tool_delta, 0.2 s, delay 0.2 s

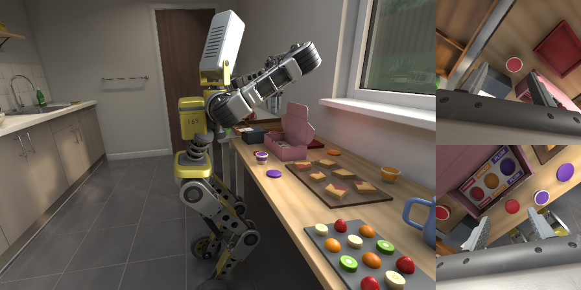R 254 187 1004, 0 99 -10, -27 -10 -96, 66. L 319 216 1273, 7 100 -1, 57 -5 -82, 70. Base. Camera 405, -2 33 95, 100 5 0

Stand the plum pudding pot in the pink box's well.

R472549562484511580500 L465518535494511572496 B500500500
